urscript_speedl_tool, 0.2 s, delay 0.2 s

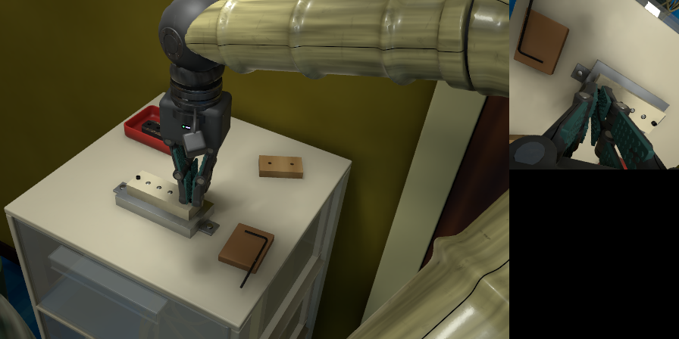R -47 512 593, -1 100 0, -97 -1 24, 5. Camera 1446, 4 63 78, 100 -7 0

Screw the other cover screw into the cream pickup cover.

speedl(in_tool([0.000, -0.006, 0.000, -0.01, 0.02, 0.24]), a=5)
rq_move(255)
